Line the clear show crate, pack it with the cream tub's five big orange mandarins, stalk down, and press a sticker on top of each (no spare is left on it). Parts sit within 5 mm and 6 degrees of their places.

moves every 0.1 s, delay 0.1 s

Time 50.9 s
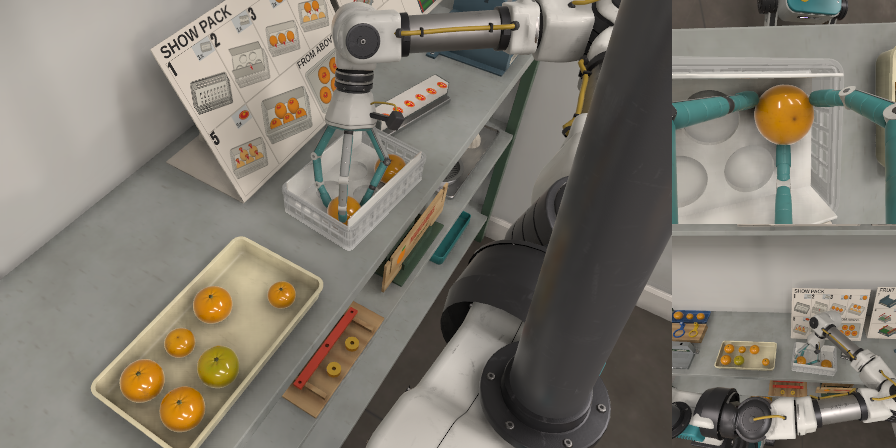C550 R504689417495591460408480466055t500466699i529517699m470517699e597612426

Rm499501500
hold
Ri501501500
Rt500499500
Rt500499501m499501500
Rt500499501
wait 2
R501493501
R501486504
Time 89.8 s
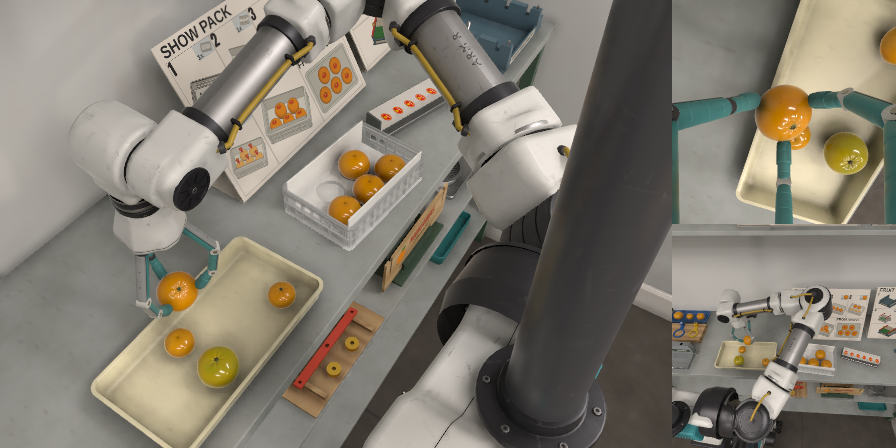C550 R442677370496599511572511431050t500469699i527516699m473516699e513583417

R495504574525506525500
R495505575525505525500
R494506575526505526500
R494507573526505525500
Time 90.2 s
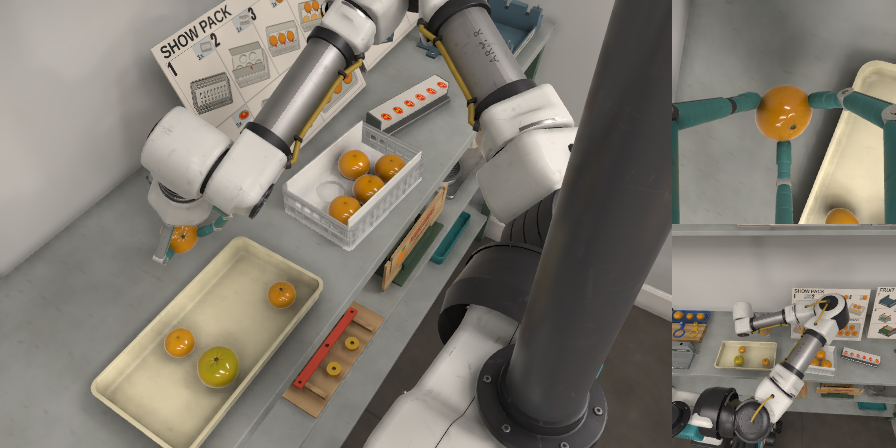C550 R439678396471588538559547435050t500469699i527516699m473516699e526585424

R494513564523505522500e526554521
R495520552519504518500e522565519
R498528533512502512500e516561514
R499531517507501507500e509550508
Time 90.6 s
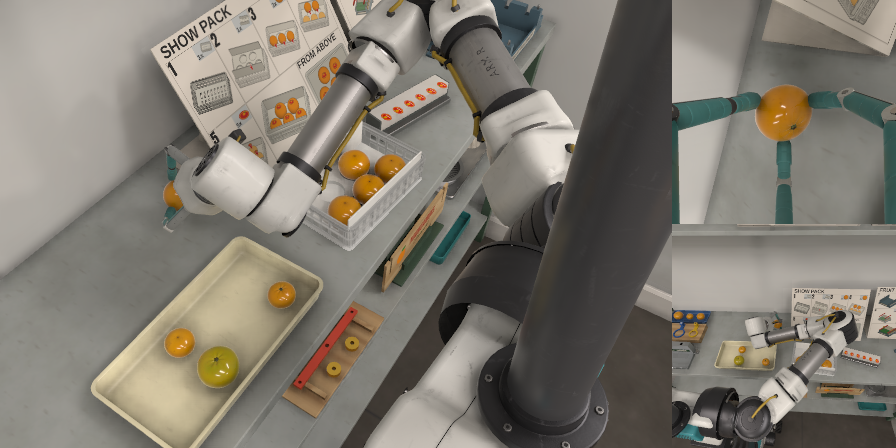C550 R436682418456569558543573446050t500469699i527516699m473516699e534599430

R500525504i485489496m516491496e505536504
R500517500e504528502
hold
R500503499
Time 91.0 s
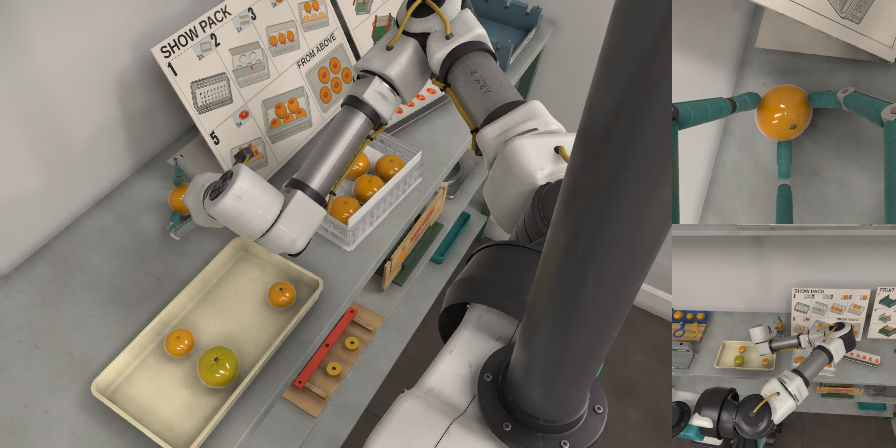C550 R436690421453564561539576449050t500469699i527516699m473516699e535613432

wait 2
Rt500508498i488493497m511493497
Rt500503499i496498499m504498499
Rt500499500i501500500m499500500
Rt500499500i501500500m499501500
Rt500498500i501501500m499501500
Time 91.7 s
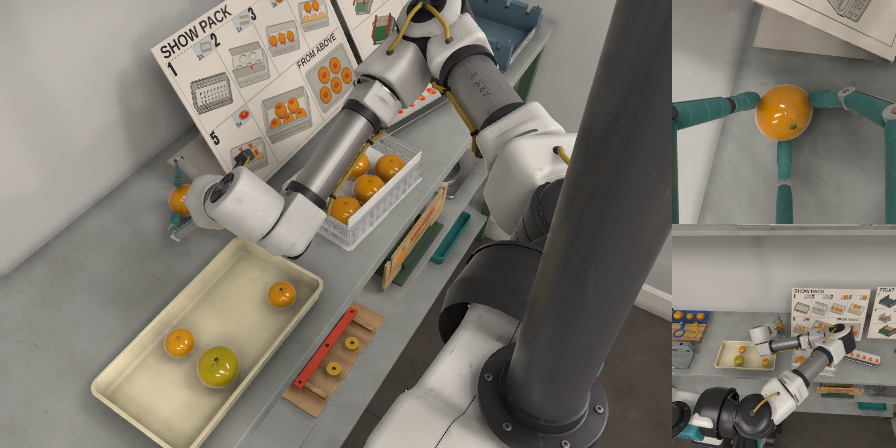C550 R436690421453564561539577449053t500467699i529517699m472517699e536615432

Rt500498500i502501500m498501500
Rt500496500i503502500m497502500
Rt500497500
Ri502501500m498501500
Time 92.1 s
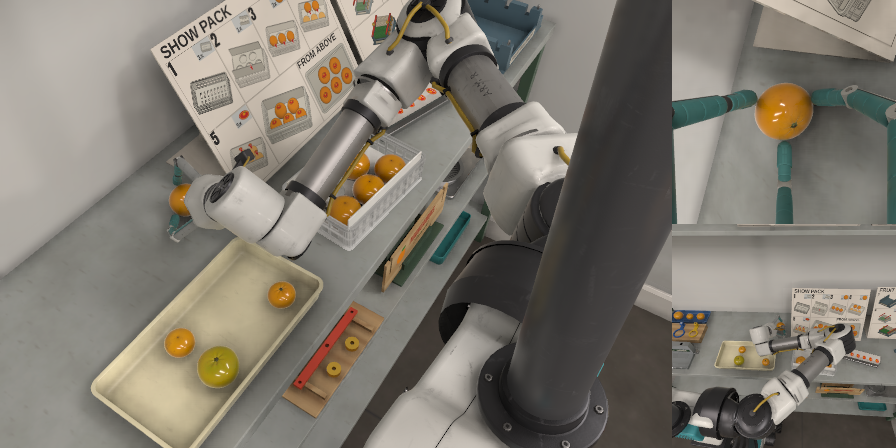C550 R436690421453564561539577449060t500464699i531518699m469518699e536615432

Rm498500500
Rt500499500
R501499497
R502499496t500499501
R503499495
R504499494
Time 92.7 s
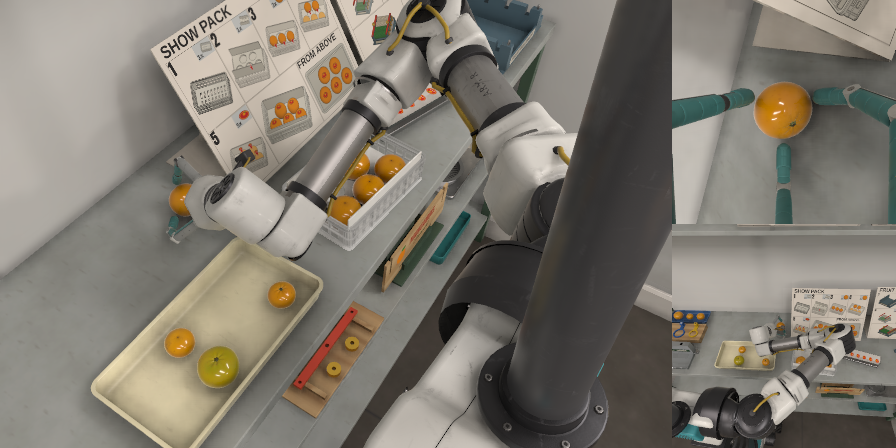C550 R436690421453564561539577449063t500462699i533519699m467519699e536615432

R505499493
R506499491
R509498488
R511499484
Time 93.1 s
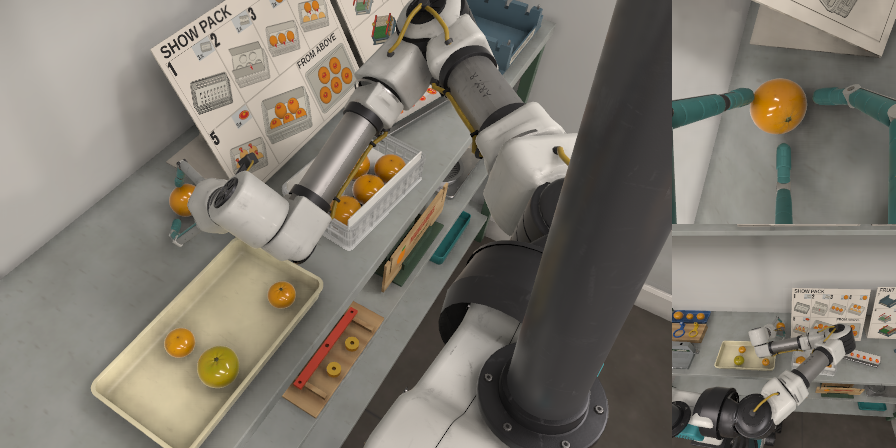C550 R437691419453564561539577449063t500461700i533519699m467519699e536615432

R513499482
R514499480
R514498481
R514496481
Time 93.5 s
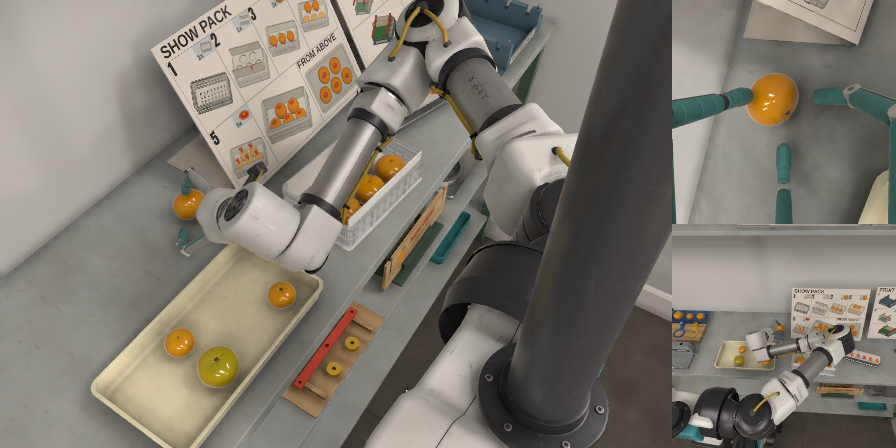C550 R441690413453564561539577449064t500461700i533519699m467519699e535616432

R512488483t500502499
R510479485t500501499
R506471491496499497500e511478502
R503468497491496492500t500498500i502501500m498501500
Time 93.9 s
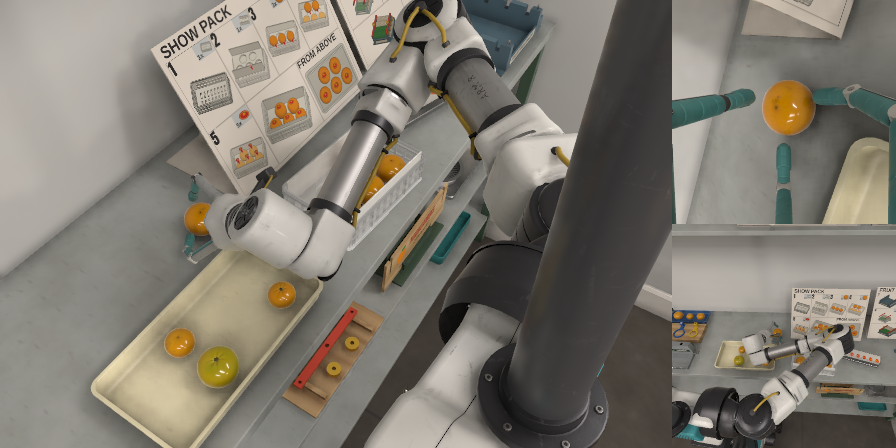C550 R445687408453564560539577449063t500462699i533519699m467519699e535616432

R498471506481492482500t500498501e536464505
R493475513472488474500e538478505
R488479519464485469500e528494504
R486482519461483468500e506501501
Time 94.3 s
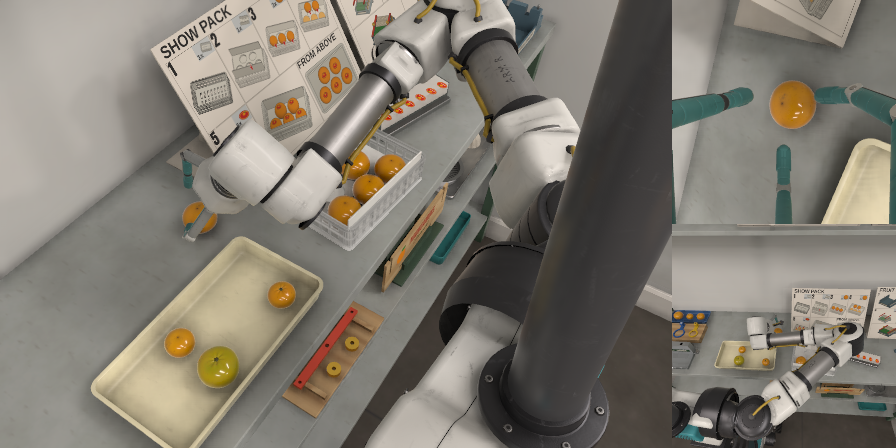C550 R445680410464583543557556440066t500460700i534520699m466519699e542607433

R487485515464485473500
R490489508471487479500
R494492502482492487500
R498495500491495493500
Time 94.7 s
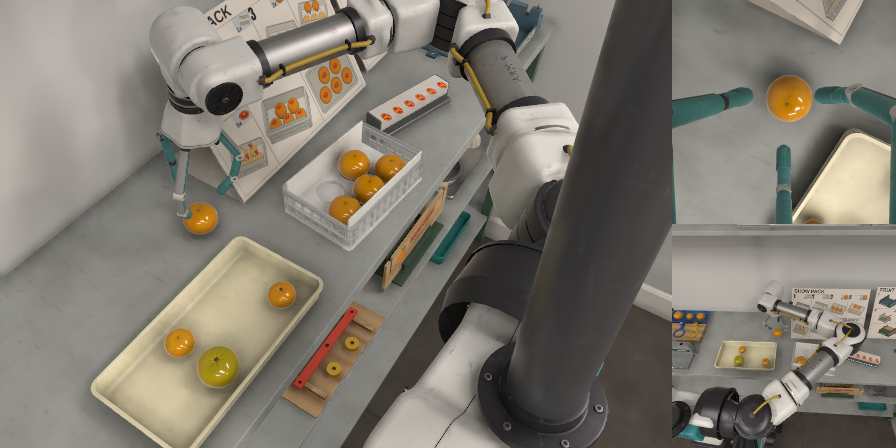C550 R443677413487599504577513437067t500460700i534520699m465520699e542606433

hold
hold
hold
hold
R500508499
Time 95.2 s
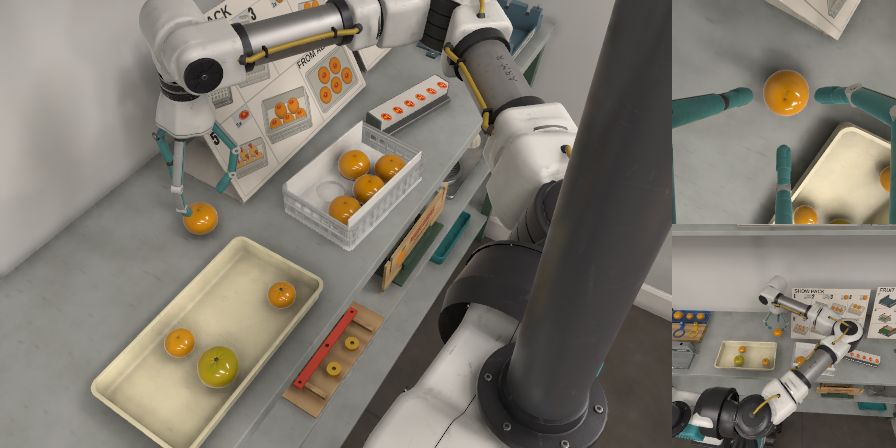C550 R443677413491600499579506439067t500460700i534520699m465520699e539606432

R500518499
R500530500
R499536500
R499532500
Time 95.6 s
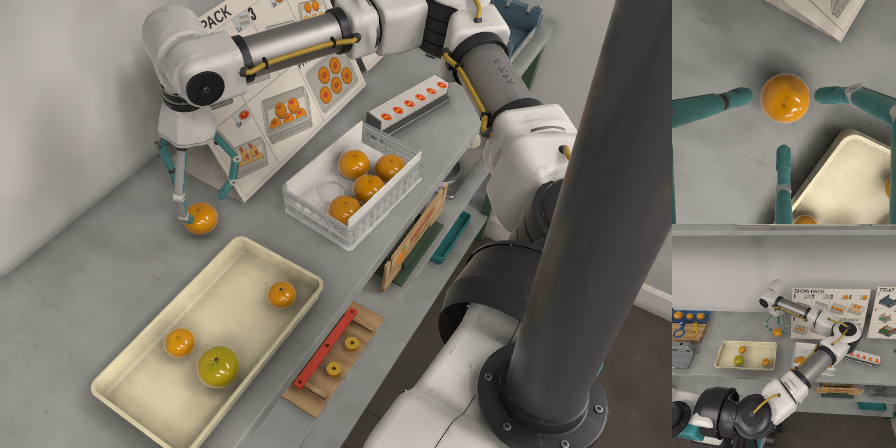C550 R442683413491600499579506439067t500460700i534520699m465520699e539608432

R499524499t500503500i498499501m502499501
R499513498t500509500i493496501m507496501
R500506498t500512500i490494500m510494500
Rt500502499i497499499m503499499
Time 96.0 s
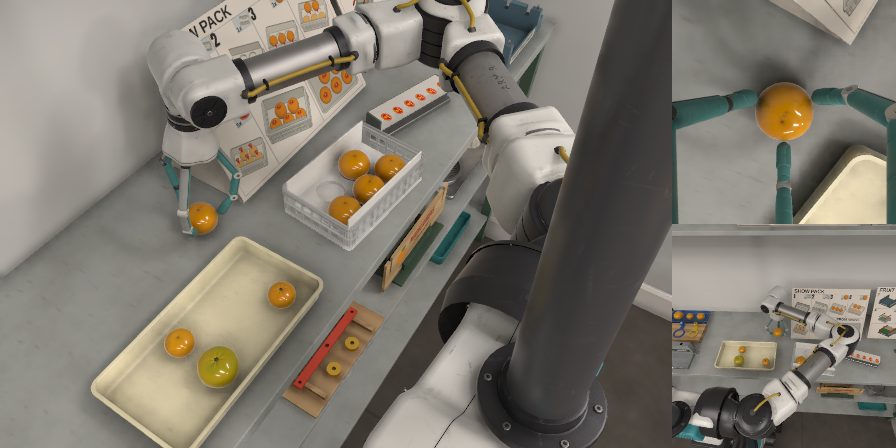C550 R442690413491600499579506439056t500467700i530517700m470517700e538613433

Rt500506498i492495498m507496498
Rt500511497i485491496m513493496
Rt500514497i482489495m517491496
hold
R500498499
R500492499
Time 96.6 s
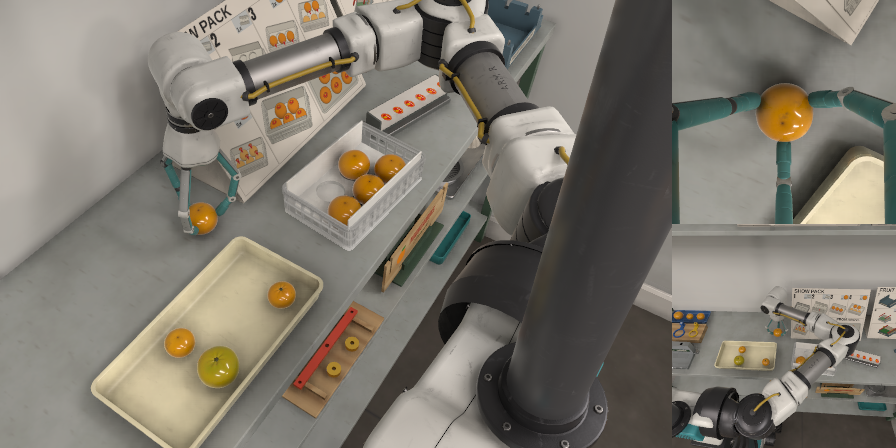C550 R442691413491600499579507439050t500469699i528516699m473516699e539613433

R500484499e501491500
R500471499e500485499
R502462499500501500500
R512459501500506500500
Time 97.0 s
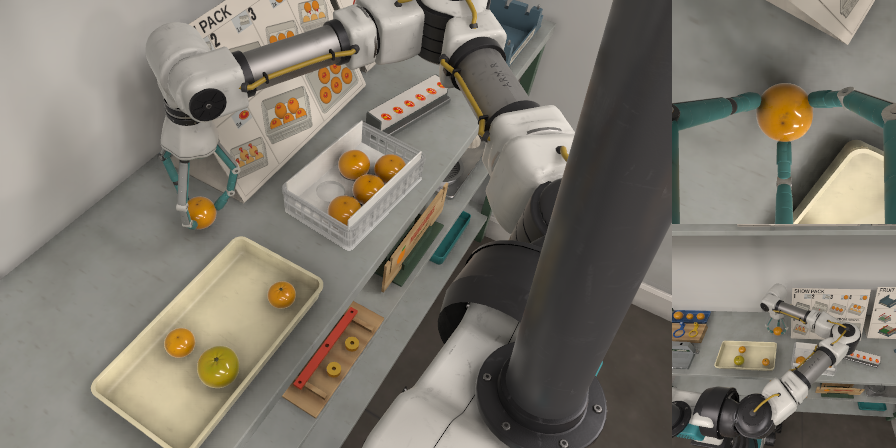C550 R442686413491600499579507439050t500469699i528516699m473516699e539611432

R525462506500514500500
R545470513500524500500
R561477518500533500500
R573481521500539500500e571496502
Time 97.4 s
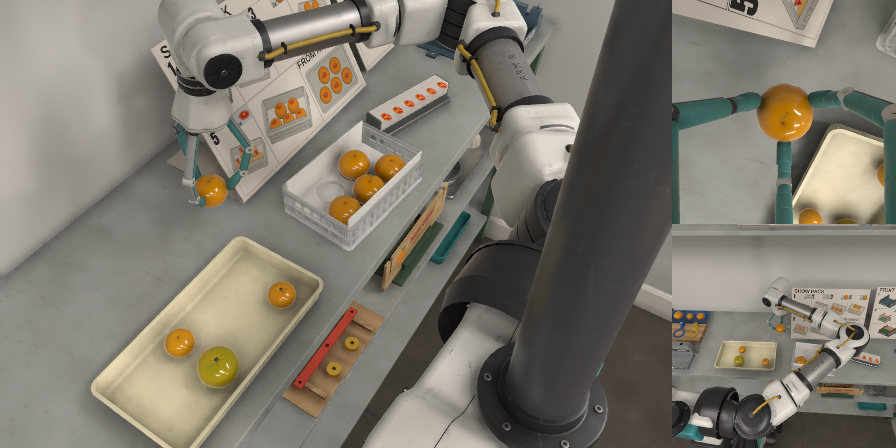C550 R451675416491600501568507427050t500469699i528516699m473516699e545606433

R578483522500542499500m515490496
R579484522500542499500
R577485522499542499500
R574487522500541499500
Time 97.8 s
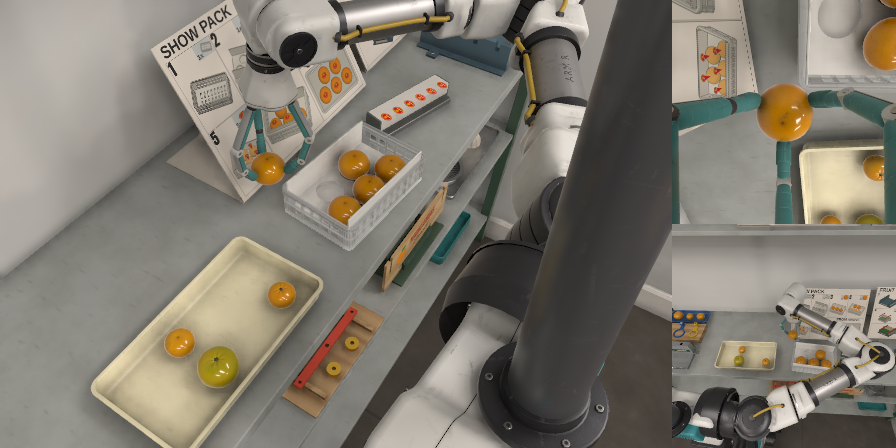C550 R475670424492600505530507405050t500469699i528516699m473515699e569605433

R568492520500538499500
R551501514500528499500
R532509508500517499500
R515510503500508499500
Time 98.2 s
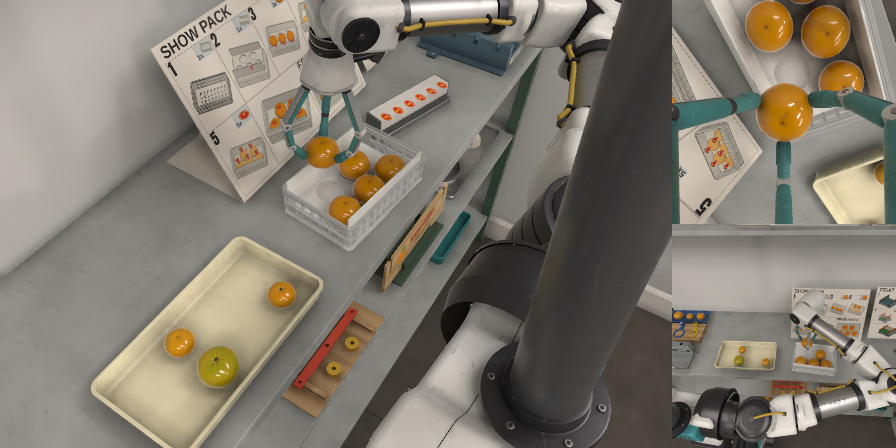C550 R495668431494600507491506401050t500469699i528516699m473515699e589608429

hold
hold
hold
hold
R499506499
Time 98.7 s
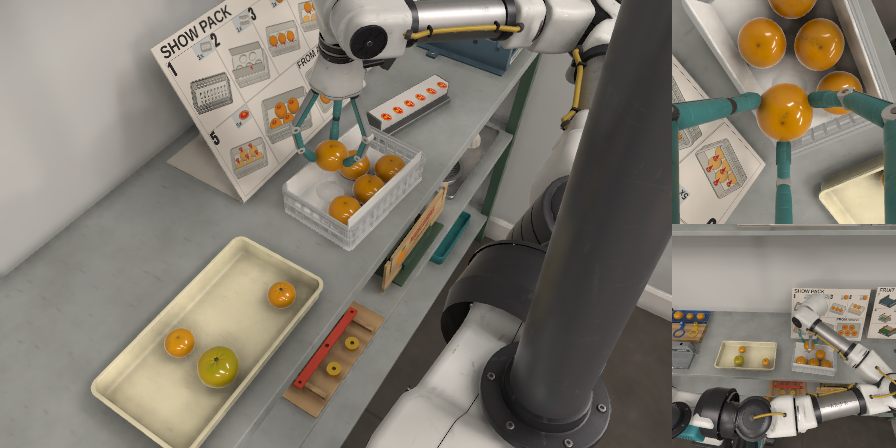C550 R498671432495600507487506401050t500469699i528516699m473515699e592610428

R499515499
R499528498
R499537498
R499539498
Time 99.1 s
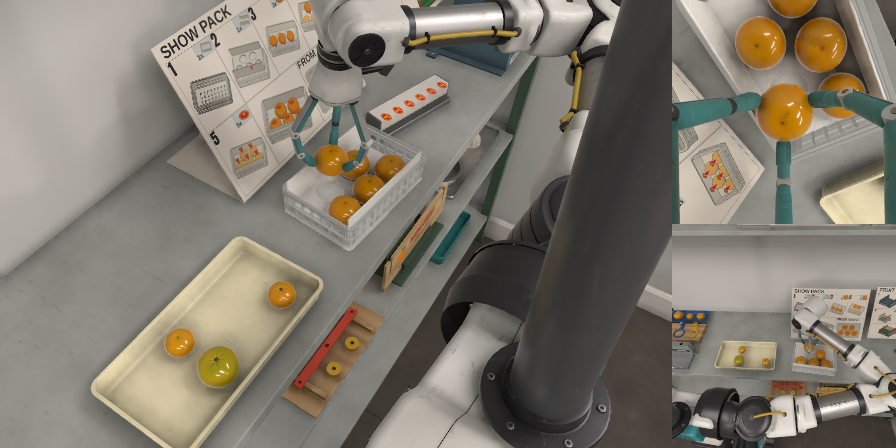C550 R498675432495600507487506401050t500469699i528516699m473515699e592611428

R499534499
R500524499i484489495
R500515499t500509498i488492497m512493497
Rt500503499i496497499m504498499
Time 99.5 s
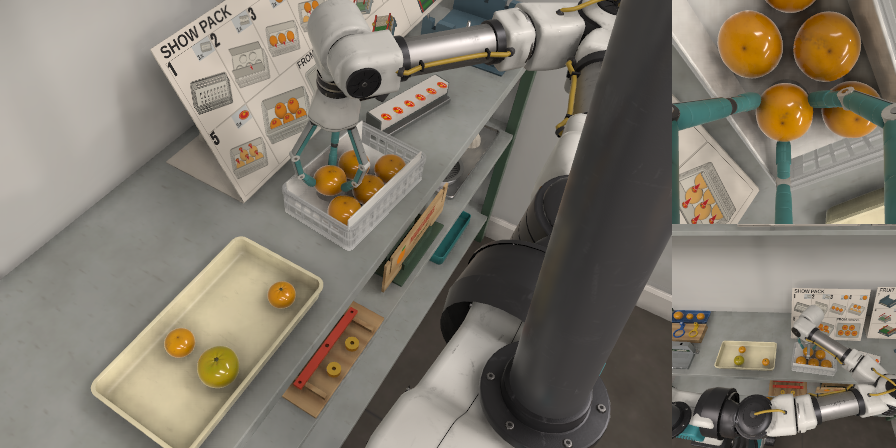C550 R497686432495600507487506401050t500469699i528516699m473515699e592614428

Rt500499500i500501500m499500500
Rt500499500i501501500m499501500
Rt500499500i501501500m498501500
Rt500498500i502501500m498501500
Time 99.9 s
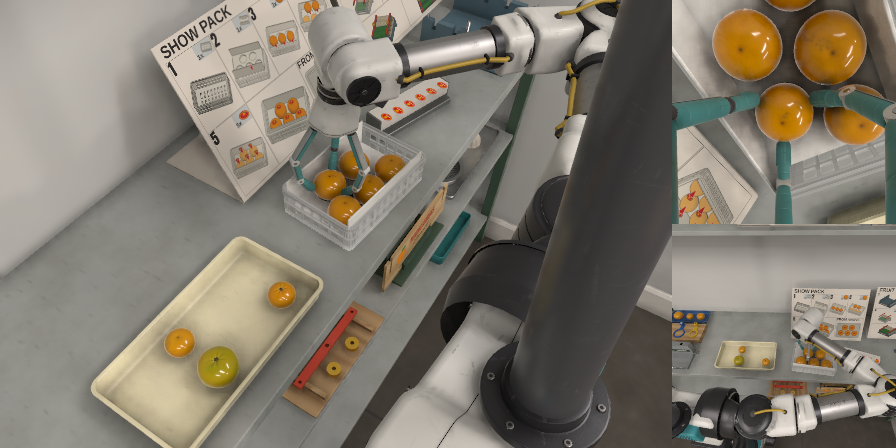C550 R497688432495600507487506401054t500467699i529517699m471516699e593614428

R500499498t500498500i502501500m498501500
hold
Rt500499500m499501500
Rt500498500
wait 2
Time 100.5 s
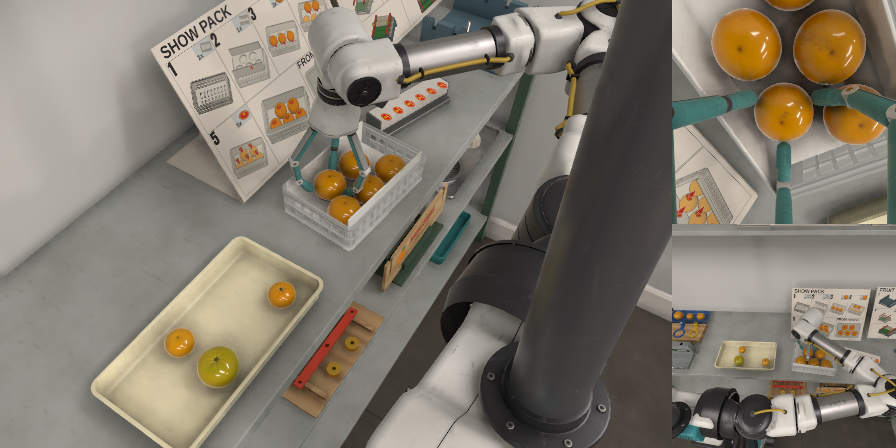C550 R497689432495600507487506401060t500463699i531518699m469518699e593614428

Rt500500501
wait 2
R501492498e503495499
R501484498
R501470497
R501459497
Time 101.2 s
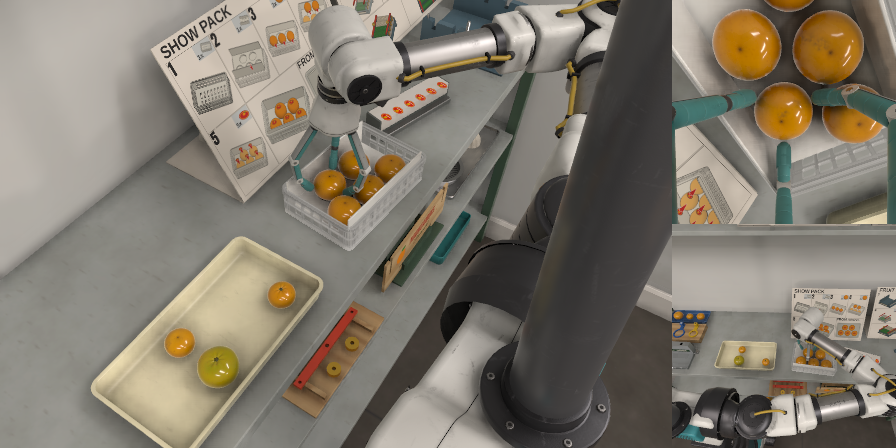C550 R497687432495600507487506401060t500464700i531518699m469518699e593613428

R501455497
R501459498
R501472498
R500484499
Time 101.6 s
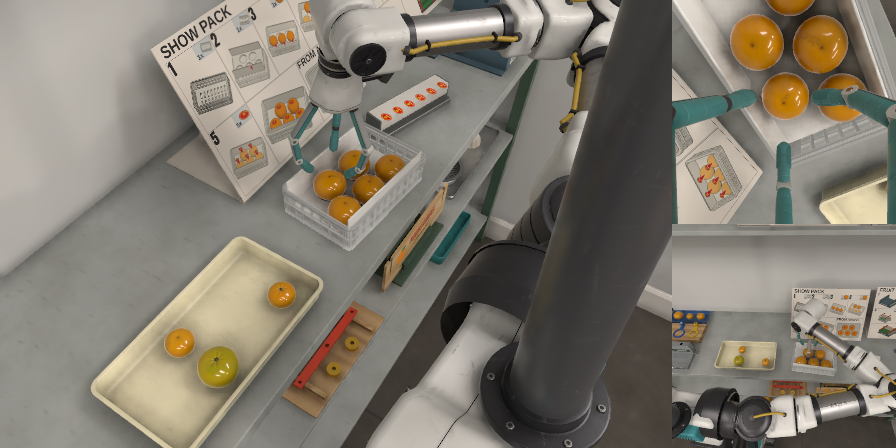C550 R498675431495600507487507401060t500464700i531518699m469518699e593611428

hold
hold
hold
hold
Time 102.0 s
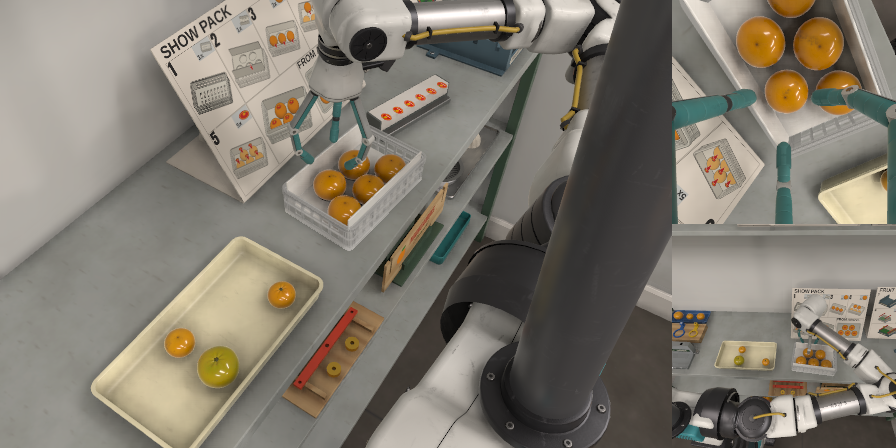C550 R498671431495600507487506401060t500464700i531518699m469518699e592610428

Rt500497500i503502501m497502501
Rt500482503i516509504m484509504
Rt500463504i534519504m467520504
Rt500451500i543525500m457525500
Rt500462496i534520496m466520496
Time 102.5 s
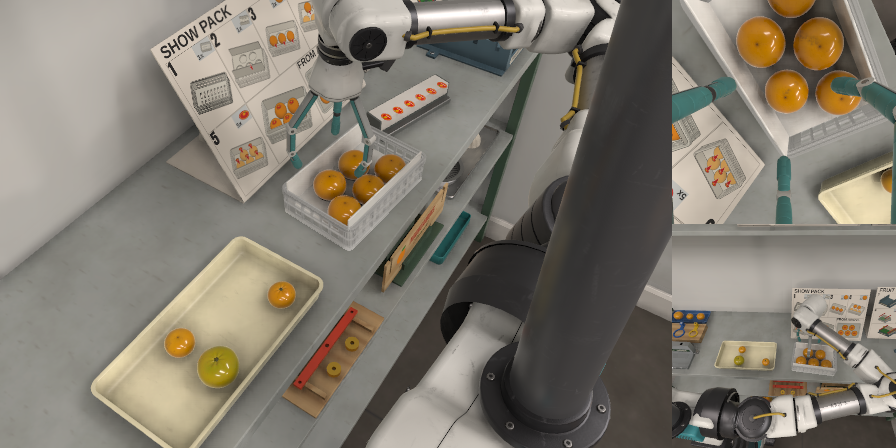C550 R498671431495600507487506401121t500433704i558533704m443533704e592610428

Rt500480496
hold
hold
hold
R506499507499510501500t500506500i495497500m505497500
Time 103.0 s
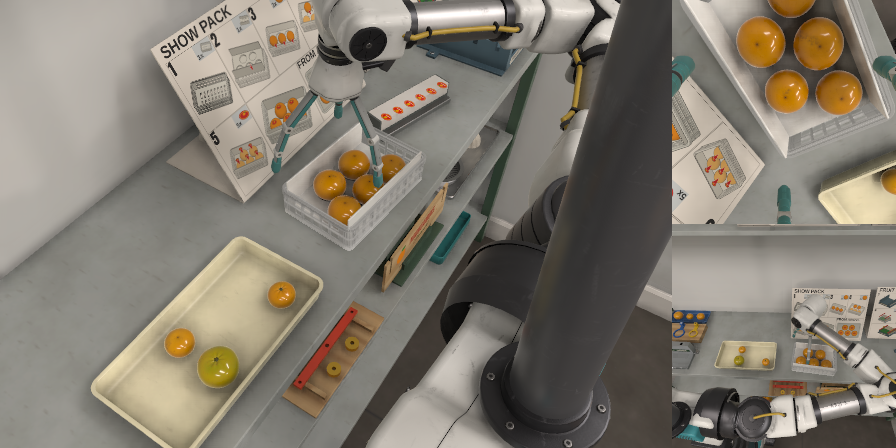C550 R498671431495600507487506401175t500404700i583548700m417548700e592610428

R512500517498522501500t500511500i491494500m510494500
R521502531497538502500t500511500i491494500m510494500
R528503542496551502500t500511500i491495500m509494500
R533504549496559503500t500511500i491495500m510494500
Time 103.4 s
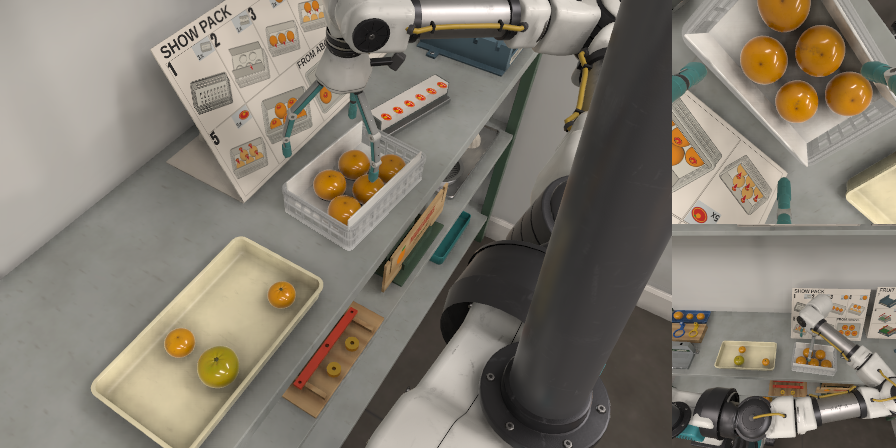C550 R503672439495600506456503410152t500418700i572541700m429541700e597611426

R535504552496562503500t500511500i491495500m510494500
R536504553496563503500t500511500i491495500m510495500
R535504553496563503500t500511500i491495500m510495500
R535504554496564503500t500511500i491495500m510494500
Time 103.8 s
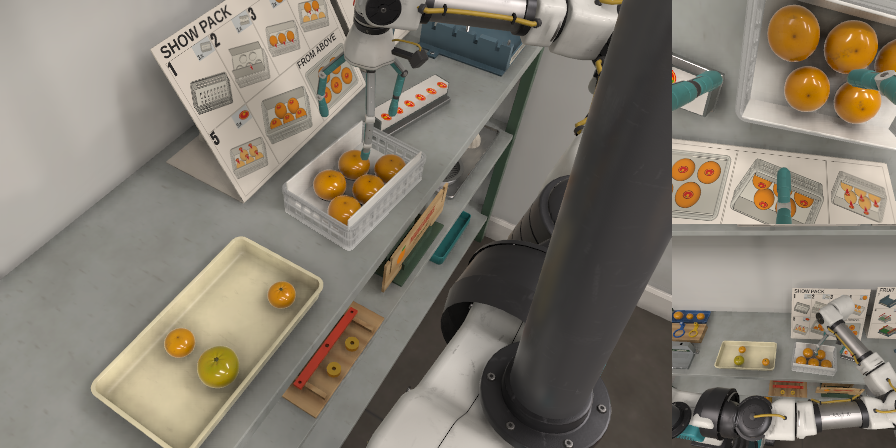C550 R512673454495600504413498451126t500431700i561535700m441534700e602613424

R535504552496562503500t500511500i491495500m510494500
R531503545496555502500t500511500i491495500m510494500
R525502535497544502500t500511500i491495500m510494500
R515501521499528501500t500512500i490494500m510494500
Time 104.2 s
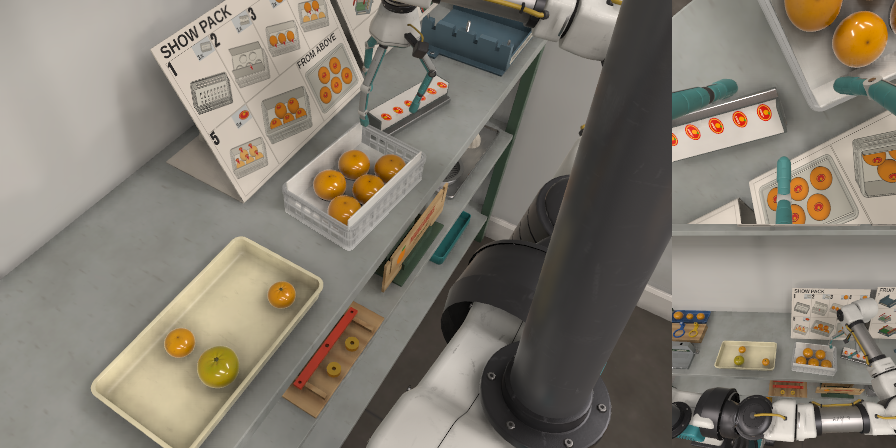C550 R523675470494600502401494515097t500446700i549529700m454527700e606614422

Rt500512493i490494499m510494492
Rt500512482i490494494m510494482
Rt500512471i490494482m510494472
R500498499t500511477i490494472m509495477
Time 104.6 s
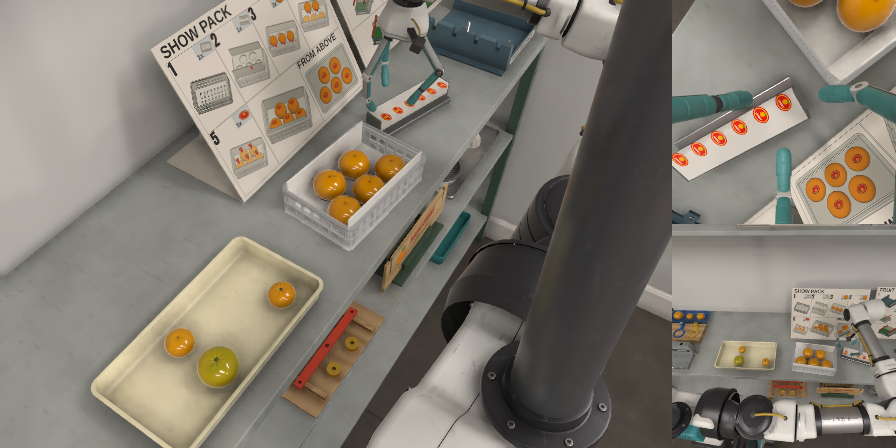C550 R525675475494600502406493533062t500464686i535520695m469518686e606614422

Rt500511488i491495476m509495487
Rt500510497i491495487m508495496
Rt500510499i491495496m509495499
Rt500512499i491495499m511494500
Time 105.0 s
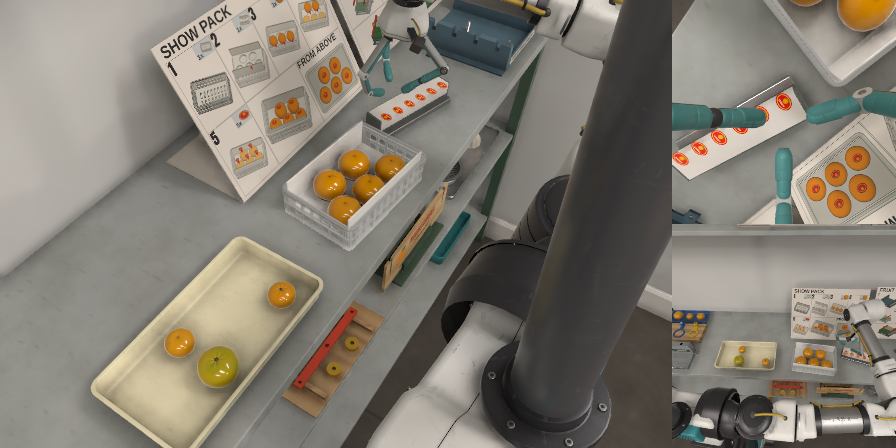C550 R526675475494600502406493533033t500479668i522513668m481511667e606614422

Rt500505500i489494500m504498500
Rt500505500i496498500m504498500
Ri496497500m503499500
Rt500502499i499499499m503498499
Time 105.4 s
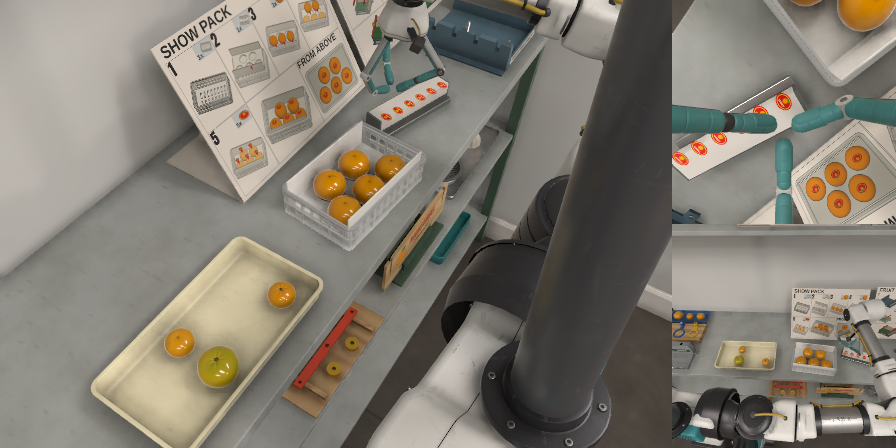C550 R525675475494600502406493533014t500488667i512507668m488507667e606614422

R500500498t500501500i497498500m501499500
R500503498
R500506498
R501510499
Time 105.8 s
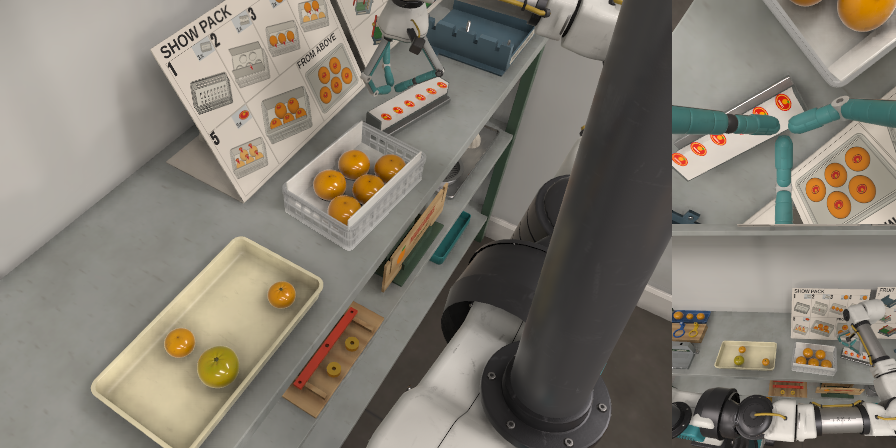C550 R525676475494600502406493533009t500489667i509505668m490506667e606614422

R501512499
R501513499
R501513498
R501512498
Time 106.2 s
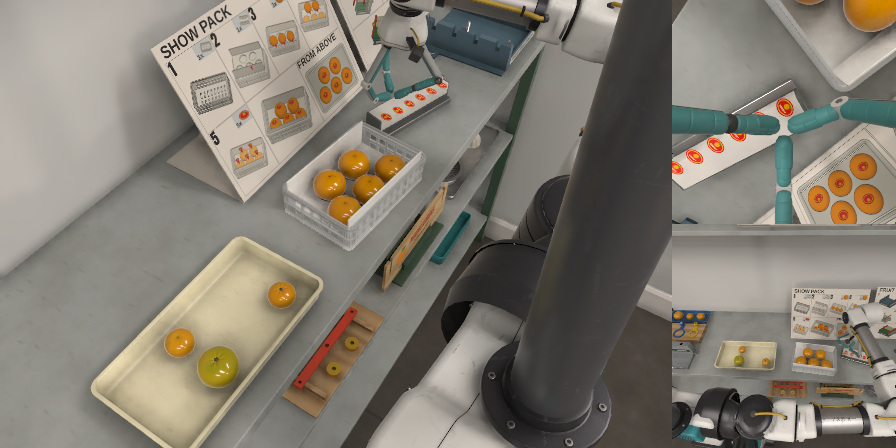C550 R526680475494600502406494533009t500489667i509505668m490506667e606615422

R501513498
R500513499500501500500
R500517499
R500520499
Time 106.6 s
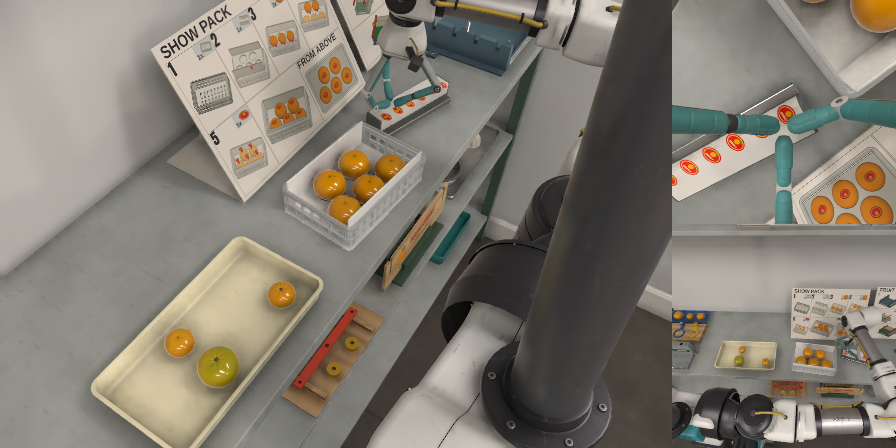C550 R526685475494600502406494533009t500489667i509505668m490506667e607615421

R500522498
R501521498
R500516498
R501510498t500501500i498499500m501499500
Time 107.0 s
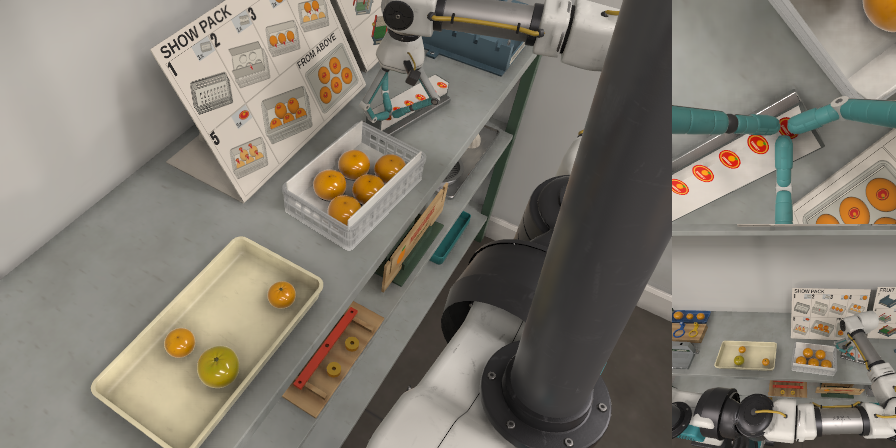C550 R526692475494600502406494534009t500489667i509505668m490506667e607616421

R500505499t500505500i495498500m504498500
R499502499i496498500
Rt500505500i496498501m504498501
R498501499t500505500i497498501m503498501
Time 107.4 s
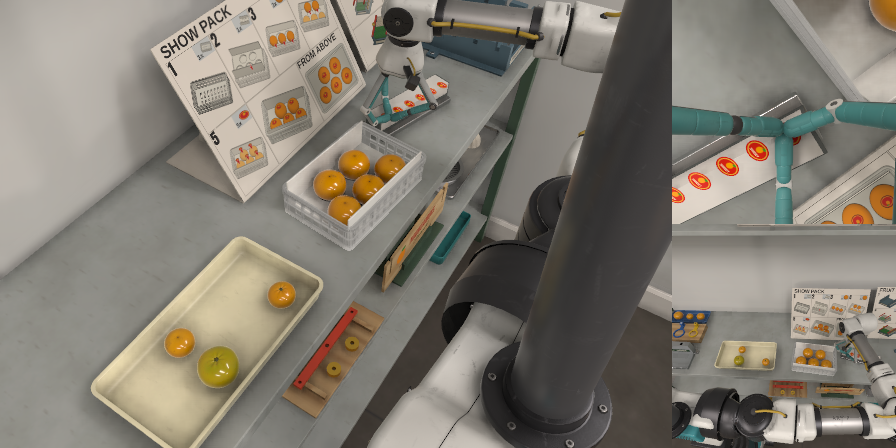C550 R526694475494600502406493534001t500493667i505503667m494504667e607616421

Rt500504500m504498501
Rt500502499i497498499m503499499
R499500499t500506496i493496496m507497496
R499497499t500509494i490495494m510495494
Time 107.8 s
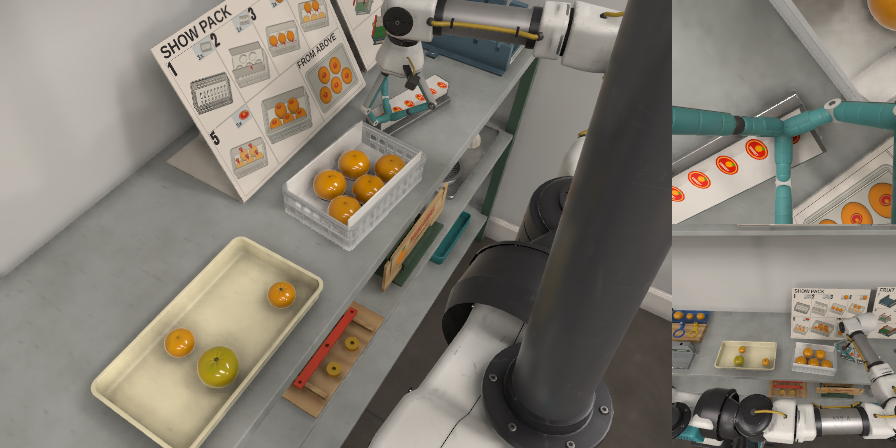C550 R525693475494600502406493534000t500494668i505502667m495503667e607616421

R499488498i490494494
R499477497500502500500
R498472488500512498500
R499474477499525497500
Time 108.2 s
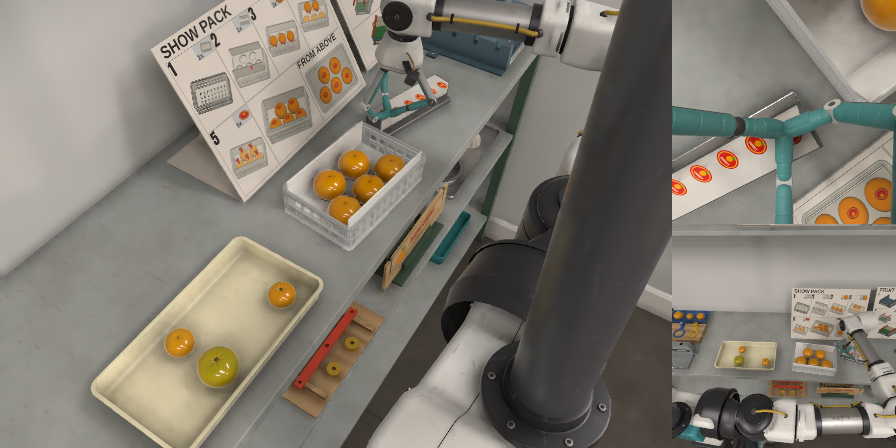C550 R525690475494600502406493534000t500495667i504502667m495503667e607616421

R498481464498539494500
R498486456498549493500
R497490450497555492500
R497492448497558492500
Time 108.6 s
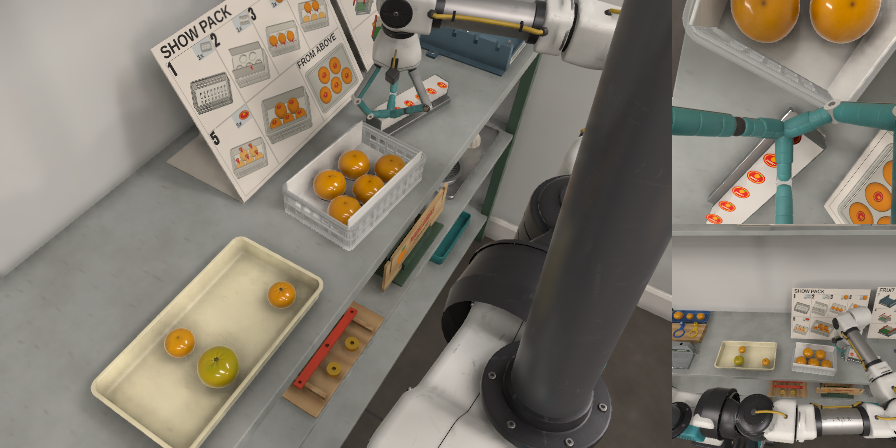C550 R525684464500600502428499569000t500495667i504502667m495503667e607616421

R498493448497559492500t500505498i494497497m505497498
R498493449497558492500t500502499i497499499m502499499
R499493456497551493500
R499494464498542494500t500502498
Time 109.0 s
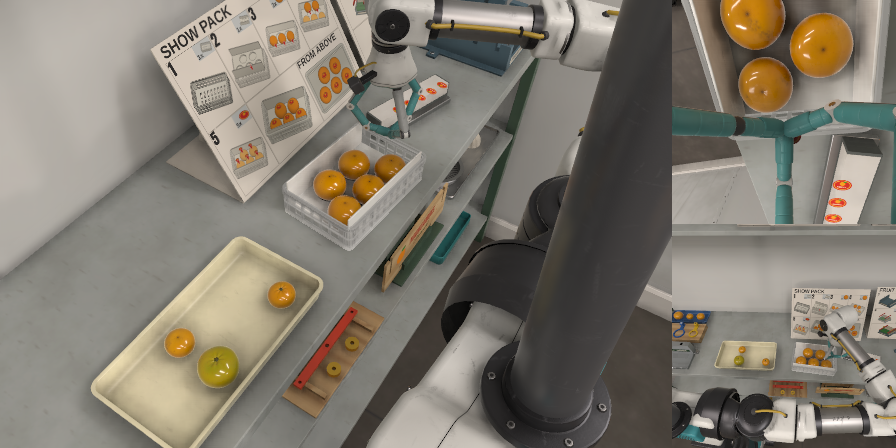C550 R525682448508600496483505598000t500495668i505503668m495503667e606615422

R499496476498527496500
R500497487499515498500
R500498494499506499500t500503498i496498498m503498498
Rt500506496i493496495m507496496
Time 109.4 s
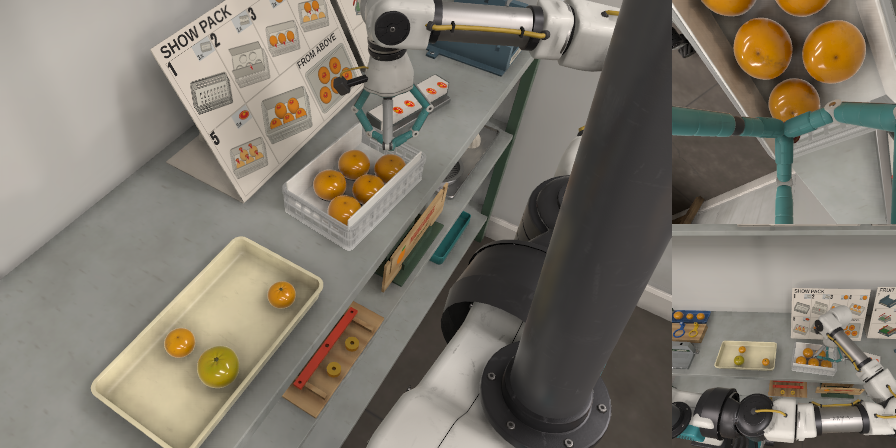C550 R525681440511599491514507599000t500495667i505503668m495503667e605615422

Rt500508494i490494493m509494494
Rt500509495
R500501499m509495495
R500506498t500508496
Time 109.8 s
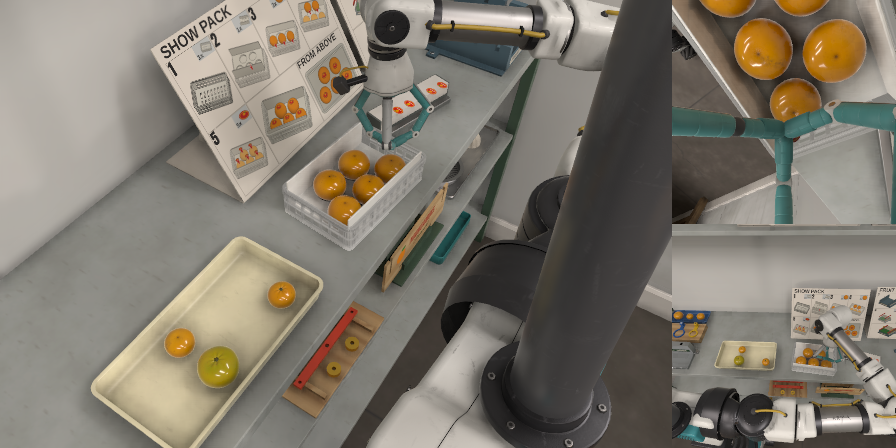C550 R525681440511599491515508599000t500496666i504503667m495503666e605615422

R500512498
R500519498
R501522499
R500519499
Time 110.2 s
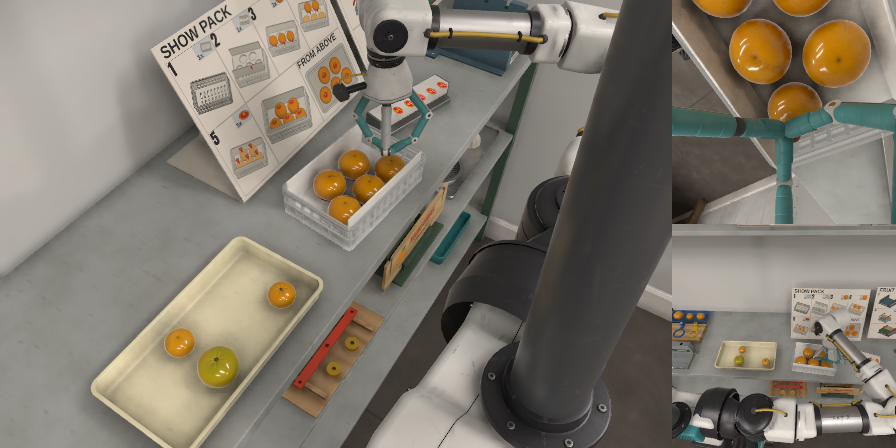C550 R525686440511599491515508599000t500496666i504503667m495503666e605616422

R500514499
R500509499
R500506498
hold
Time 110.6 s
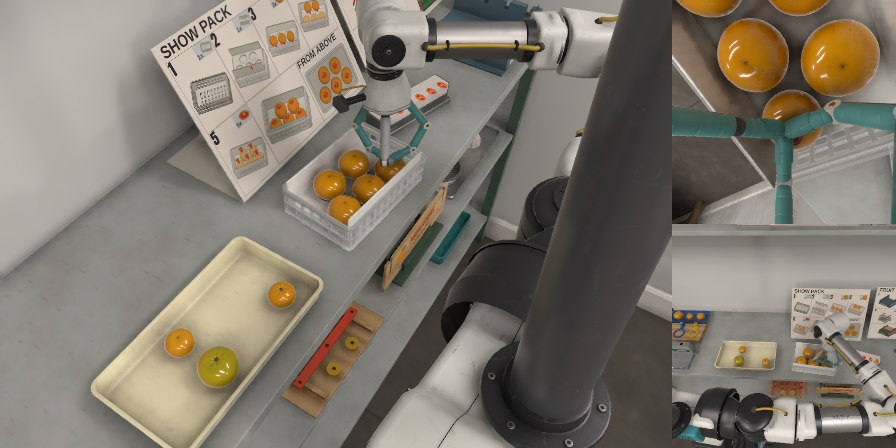C550 R525690440511599491515508599000t500496667i504503667m495503666e605616422

Rt500507496i491494495
R502501498t500502498i496497497m504497498
R503501497t500496500i502501500m498501500
R504501496t500494501i505503501m496503501
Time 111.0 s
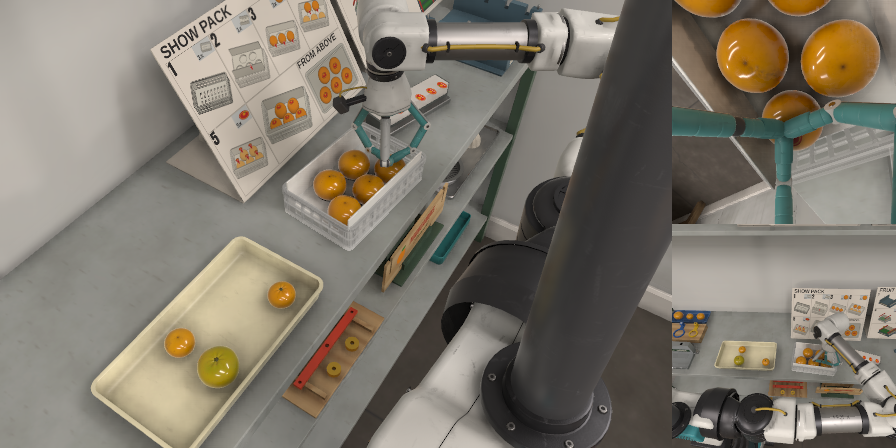C550 R525691440511599491515507599000t500495666i504503666m495503666e606616422

R504501496t500495501
Ri505503502m496502502
hold
R501500498i504502503m497501502
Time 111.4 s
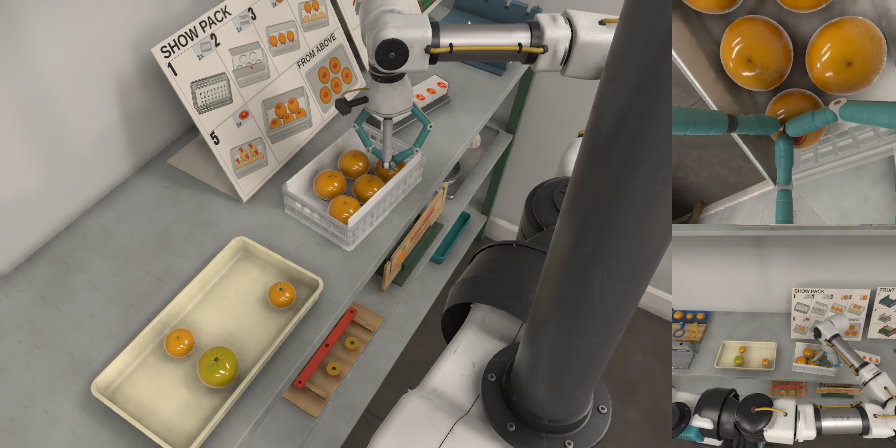C550 R526691439511599491515507599007t500489667i508505665m492505666e607616421

hold
Ri504502504m497501503
Ri504502504m497501503
Ri504502504
Ri504502504
